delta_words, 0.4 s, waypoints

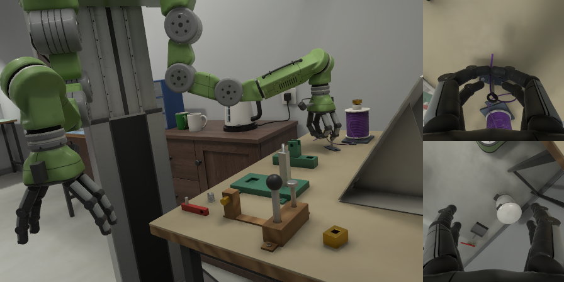R -289 243 520, 0 100 0, 100 0 -1, 126, tips 18 -74 147, 18 74 147, -18 74 147, -18 -74 147. L 353 274 1068, 1 100 0, -38 0 93, 0, tips 18 2 132, 18 -11 132, -18 -25 143, -18 24 142. Base. Camera 322, -3 22 98, 99 12 0

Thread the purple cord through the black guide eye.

L left 38 down 22 near 17 ccw 1 tipleft 1 open 1t500498499i500503499m500498501r500503501 B500500500
